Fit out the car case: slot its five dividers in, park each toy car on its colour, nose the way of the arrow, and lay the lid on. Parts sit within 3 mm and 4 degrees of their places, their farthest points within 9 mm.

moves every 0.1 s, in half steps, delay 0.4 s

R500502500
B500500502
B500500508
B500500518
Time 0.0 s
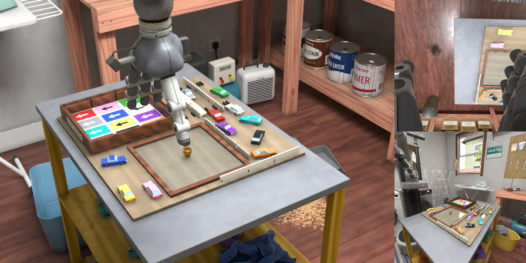C531 R476639498500600500452500588152t500408676i530590678m500590678r470590678e380549488

B500500527
R498502502 B500500534
R498502502 B500500542
R500502502 B500500549
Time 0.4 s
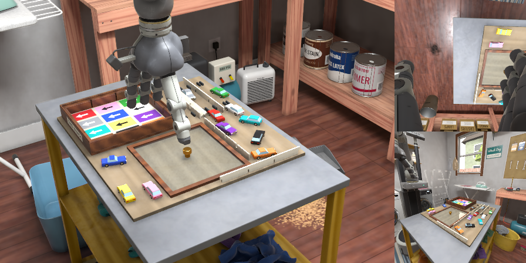C531 R476639500500600500451500587152t500408676i530590678m500590678r470590678e380549489

B500500556
R500502502 B500500561
B500500567
B500500572
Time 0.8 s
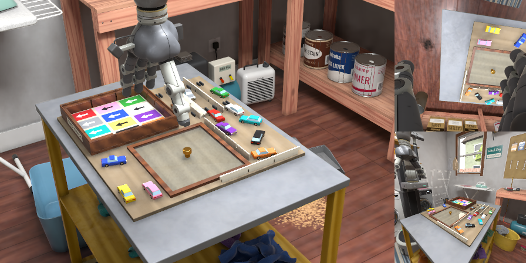C531 R473639518500600500441500581152t500408676i530590678m500590678r470590678e379548494

B500500575
R498502500 B500500578
R498502500 B500500580
B500500581
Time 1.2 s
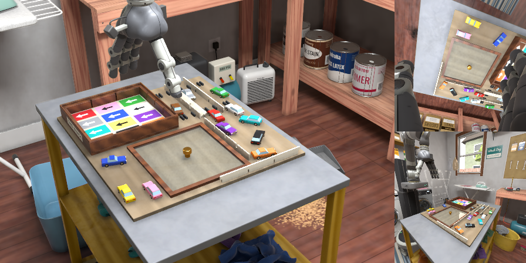C531 R463639546500600500427500568152t500408676i530590678m500590678r470590678e377549505

B500500581
R500502500 B500500581
B500500579
B500500576
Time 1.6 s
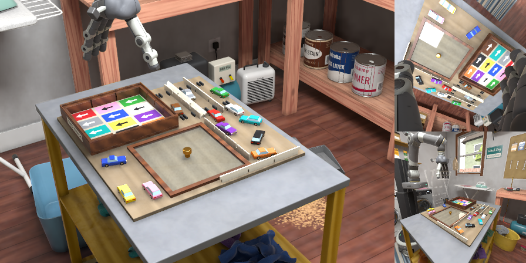C531 R444639578500600500413500549152t500408676i530590678m500590678r470590678e370549517

B500500573
B500500569
B500500564
B500500558
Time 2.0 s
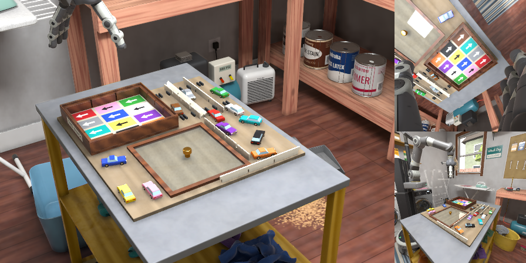C531 R418639605500600500403500526152t500408676i530590678m500590678r470590678e361549527

R502502498 B500500551
B500500544
B500500537
B500500529
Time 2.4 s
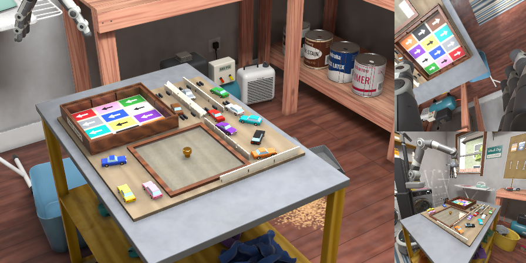C531 R391639622500600500400500505152t500408676i530590678m500590678r470590678e351549534

R502502500 B500500521
B500500512
R504502498 B501500503
B504500492
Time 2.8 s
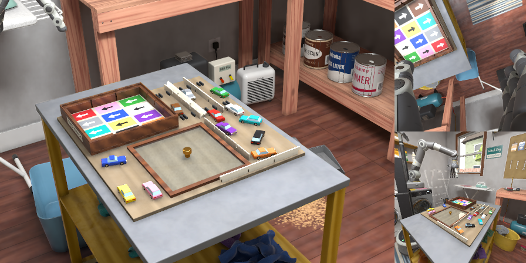C531 R373639629500600500400500493152t500408676i530590678m500590678r470590678e343549537

B510500481
R500504502 B516500469
R502504502 B522499458
B527499448
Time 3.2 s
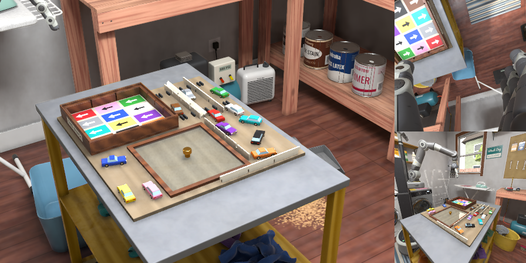C531 R369639630500600500401500490152t500408676i530590678m500590678r470590678e341549538

B531498441
B535498434
R502504500 B538497429
B540497426
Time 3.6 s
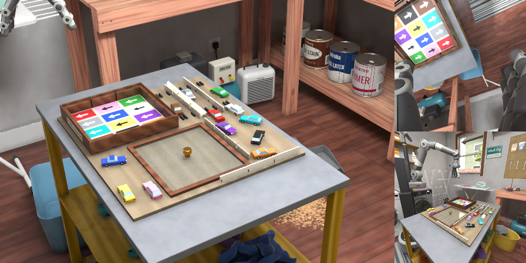C531 R384639632500600500400500500152t500408676i530590678m500590678r470590678e345549543

B541497424
B540497425
B539497426
B537497431
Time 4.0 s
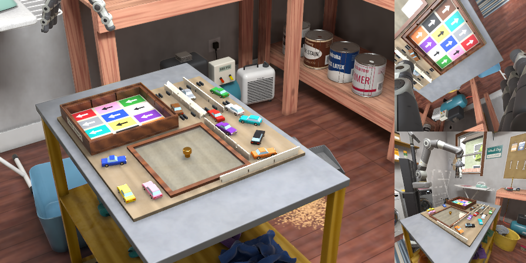C531 R414639632500600500402500521152t500408676i530590678m500590678r470590678e357549552

B535498436
B531498443
B526498450
B520499461
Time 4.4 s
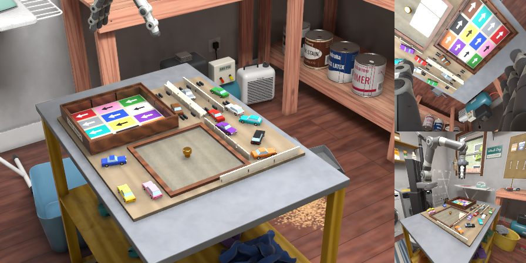C531 R447640626499600500410499543152t500408676i530590678m500590678r470590678e372549561

R494500500 B515499473
B510499483
R498502500 B504499491
B500499488
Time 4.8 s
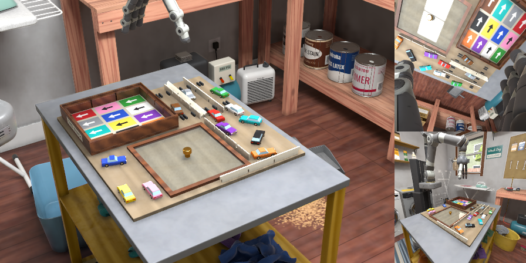C531 R467639616500600500418500558152t500408676i530590678m500590678r470590678e380546563

R488496502 B499499473
R498500498 B500499456
B500499444
R506506496 B500499436
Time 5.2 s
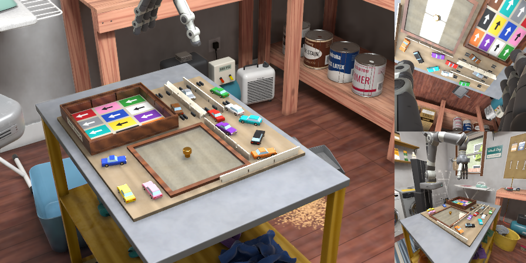C531 R473640613499600500421500561152t500408676i530590678m500590678r470590678e385546565

R502502492 B500499434
R504496480 B500499435
B499499440
B499499450
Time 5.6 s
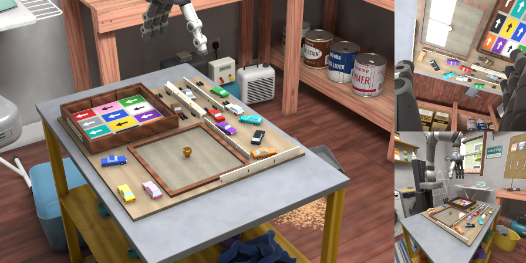C531 R482640594500600499430501572152t500408676i530590678m500590678r470590678e388547559

B500499465
R494498504 B500499482
hold
R496502504
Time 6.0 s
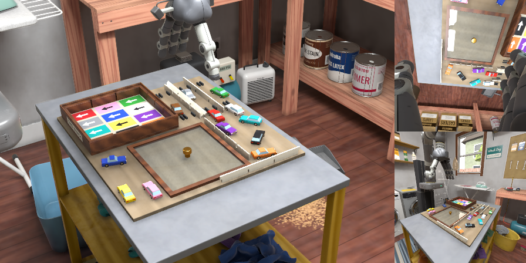C531 R490640564499600500445499584152t500408676i530590678m500590678r470590678e392547548

hold
hold
hold
R496500500
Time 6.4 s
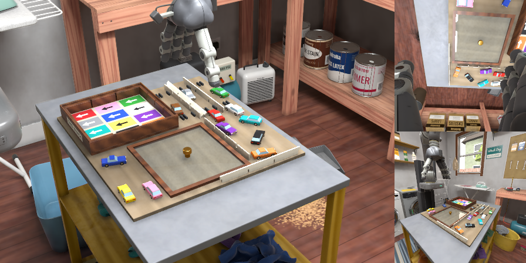C531 R491639558500600500449500586152t500408676i530590678m500590678r470590678e393547544

hold
hold
B500500500
Ri500503499r500503499
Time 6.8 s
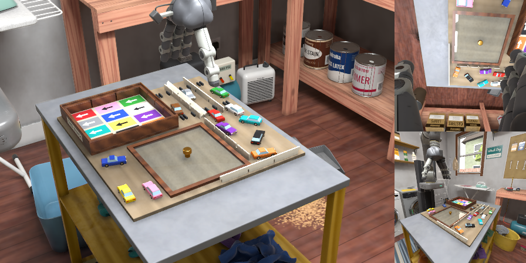C531 R491640558500600500449500586152t500408676i530590678m500590678r470590678e392547545

Ri500512494r500512494
Ri500520490r500520490
Ri500528483r500528483
Ri500522485r500522485
Ri500513490r500513490
Ri500507494r500507494
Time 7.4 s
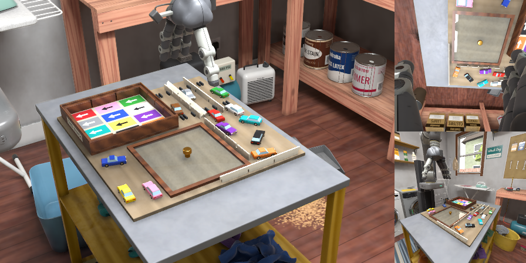C531 R491639558500600500449500586152t500408676i530594677m500590678r470594677e392547545

hold
Rt500501500m500499500
R498502500500504500500t500509500m500491500
R498502502500512500500t500512500m500488500
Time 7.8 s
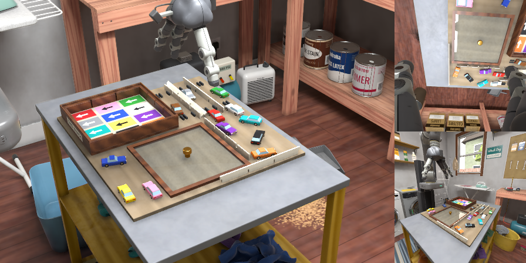C531 R491639558500600500449500586152t500407676i530621660m500590678r470621660e392547545

R502500508502530500500t500511500m500489500
R508500516502556500500t500509499m500490499
R510502522502576500500t500508499m500489499
R512502528504586500500t500507500m500489500
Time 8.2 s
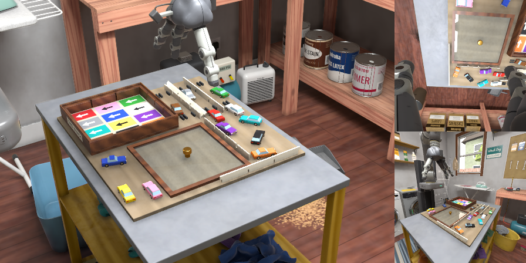C531 R491640559500600500450500587152t500410676i530625657m500587679r470625657e393547545

R511500530504590500500t500506500m500488500
R512500528504592498500t500507500m500487500
R512502528504594498500t500508500m500488500
R512500526504592496500t500508500m500488500
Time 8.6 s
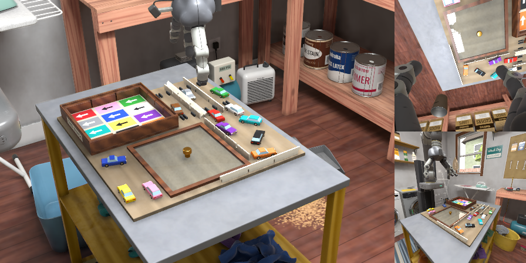C531 R493640563500600501496499600123t500424676i530625657m500570678r470625657e395548548

R512500526502590496500t500509499m500488500
R512500526502590496500t500509500m500488500
R512500528502590496500t500509500m500488500
R512502528502588496500t500510500m500488500
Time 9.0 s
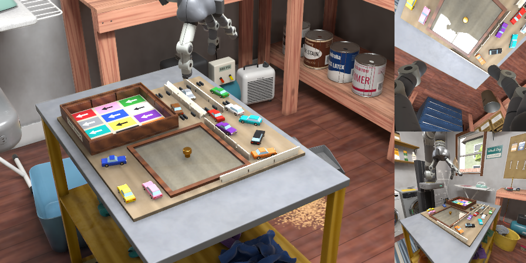C531 R496640569502600503555496584104t500430676i530625657m500557678r470625657e396549551

R512502528502588496500t500510500m500488500
R512504528500590496500t500510500m500488500
R512514528498590496500t500511500m500488500
R511526530498590496500t500512500m500488500
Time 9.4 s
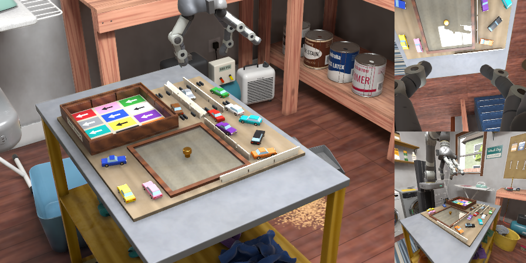C531 R499639575506600502596494529081t500439676i530625657m500544678r470625657e396550556

R513542530498590496500t500512500m500488500
R512558528498588496500t500512500m500495500
R514574528498590498500t500512500m500495500
R513588530498594498500t500513500m500497500
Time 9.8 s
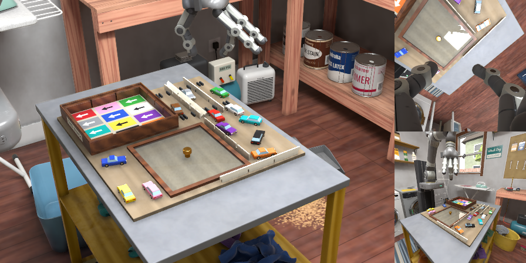C531 R502641581508600496592491462056t500450676i530625657m500530678r470625657e399552563

R515600530496596498500t500513500
R515612530496600498500t500513500
R515620530496602498500t500503499m500494498
R517620532498602500500t500511495i500497503m500481492r500497503
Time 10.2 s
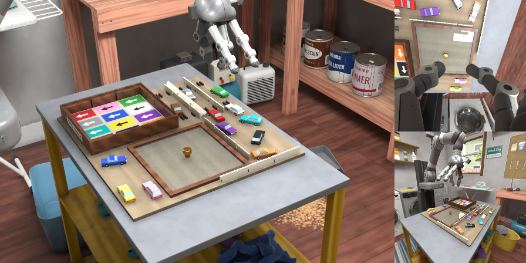C531 R506652588505599490546489412033t500464676i530625657m500520678r470625657e405559574

R515616530498598500500t500503499i500499500m500497499r500499500
R514610524498590500500t500511497i500498502m500489496r500498502
R508598520500570500500t500498502i500502498m500511504r500502498
R504584510500544500500t500499502
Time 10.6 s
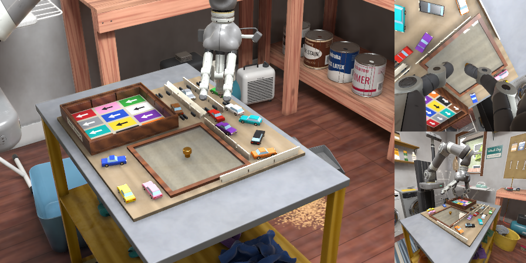C531 R510676595496599486473485405017t500477676i530625657m500517678r470625657e417577587

R500566504500522500500
R498544500502508498500i500503497r500503497
R498524498
hold
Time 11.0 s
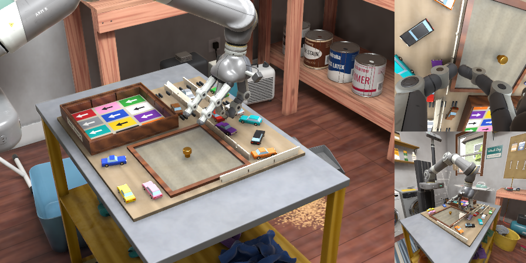C531 R513700601486598490420482442000t500484674i530624658m500507674r470624658e428598594

hold
hold
hold
hold
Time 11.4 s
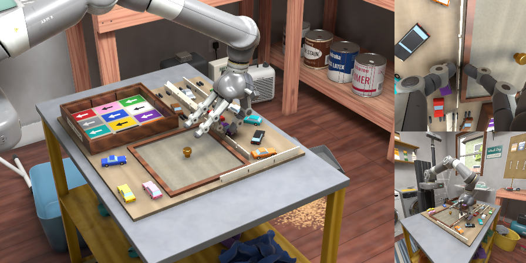C531 R513711602485598491415482451013t500480676i530622659m500517678r470622659e431605594

R494500496
hold
hold
Ri500503497
hold
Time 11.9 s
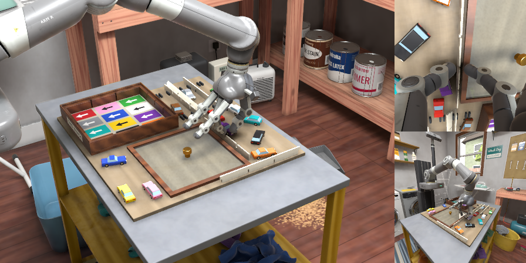C531 R513711602485599491415483451013t500480676i530623659m500517678r470623659e430605594

hold
R496508498
R496518498
R496522496
R496520496500498500500
R494516498
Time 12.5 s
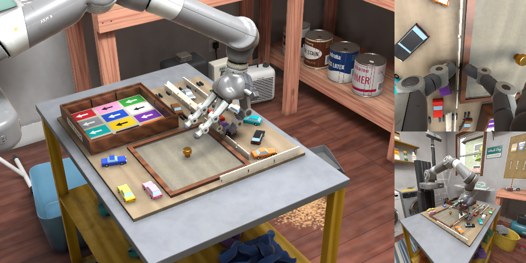C531 R513711602485599491415483451013t500480676i530622659m500517678r470623659e430605594

R496510498
R496506498
hold
hold
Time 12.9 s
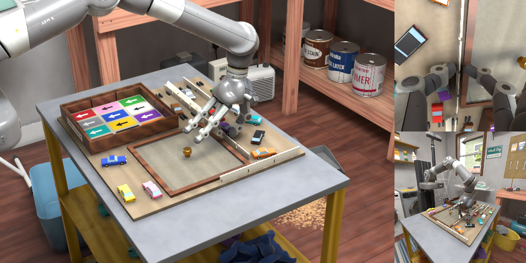C531 R513715601485598491415483450013t500480676i530622659m500517678r470623659e431607594

hold
Rt500505500i500502498m500496501r500502498
hold
Rt500505500m500495500
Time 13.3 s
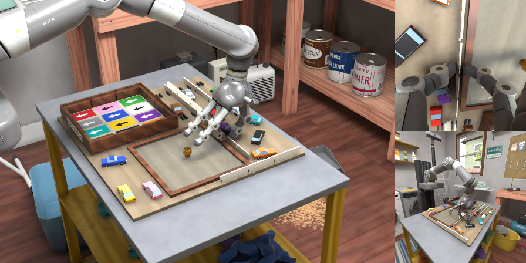C531 R513717601485598491415483450013t500480676i530622659m500517678r470623659e431607594

Rt500505500i500503497m500494500
Rt500505500m500494500
Rt500505500m500494500
Rt500503498m500494497
Rt500509495i500501499m500483491r500499500
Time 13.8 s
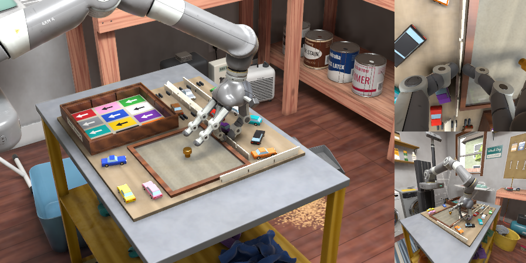C531 R513716601485598491415483450004t500486676i530621660m500513678r470622660e431607594

Rt500516491i500497503m500473485r500496503
Rt500518491i500493505m500472485r500493506
Ri500492506r500494504
Ri500492506r500495503
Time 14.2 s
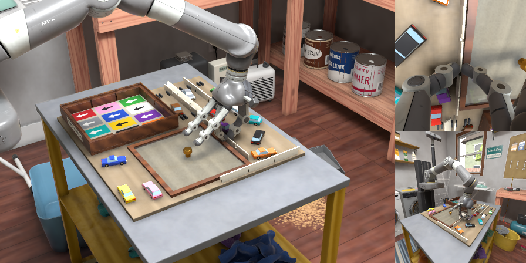C531 R513716601485598491415483450000t500488676i530621661m500511679r470621660e431607594

R498498498i500492505r500496503
R498482498r500492505
R496462500
R490440502500494500500i500494503r500497502
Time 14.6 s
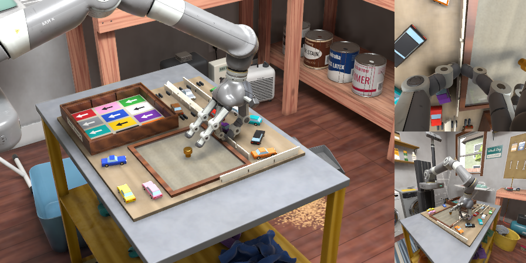C531 R513716601485598491415483450000t500489675i530613666m500509677r470612667e431607594

R480430504500484500500i500493504r500497501
R456438511500460500500e470448507
R428454521500436500500i500495503r500498501e452432515
R405476528500416500500r500496502e436426519
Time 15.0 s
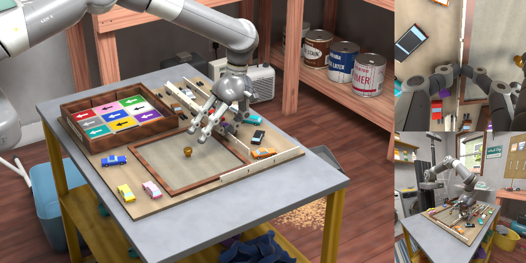C531 R513711601485599491415483449000t500489675i530606671m500509678r470604672e430605594

R391492532500402500500e430426515
R385500534500396500500e432432507
R385500534500396500500r500497501e434436497
R385502534500398500500e442444487
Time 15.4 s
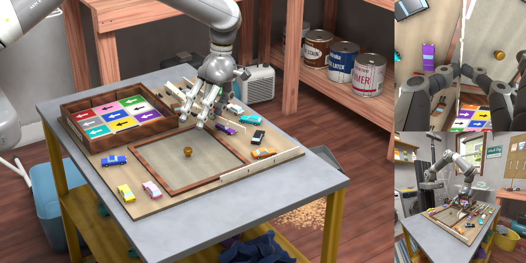C531 R502699605490599487439484422000t500489675i530599675m500509678r470602673e421589596

R387500532500398500500i500500499r500497501
R387500532500396502500
R385500532500396502500
R387502532500398502500i500498501r500499501
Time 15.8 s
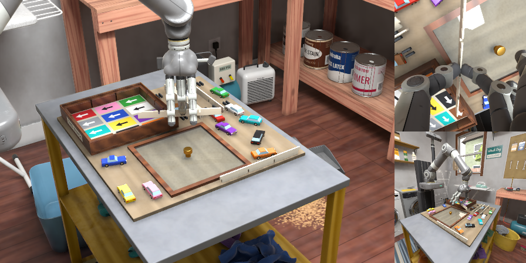C531 R477699612502599485512485402000t500489675i530597676m500509678r470598675e403569596

R389500530500398502500
R389500530500398502500
R389500530500400502500
R398502528500406502500
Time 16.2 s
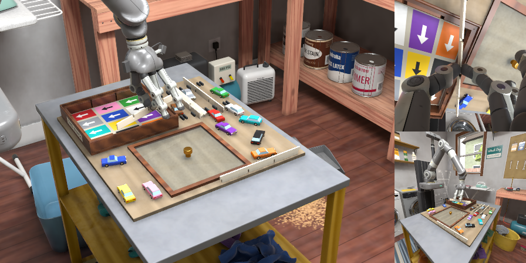C531 R453699620512599491579485441000t500489675i530597675m500509678r470596676e389557589

R412504524500418502500
R440510517500444502500
R464516509500468502500
R484524504500486502500
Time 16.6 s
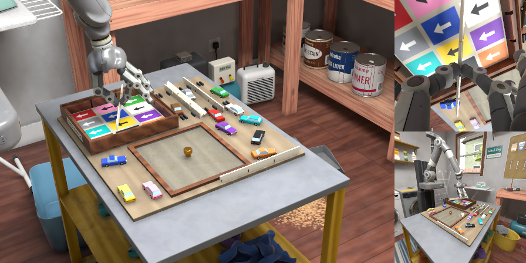C531 R429698627515599502598485514000t500489675i530595676m500509678r470595677e380549581

R494526500
R498518498500502502500
hold
hold
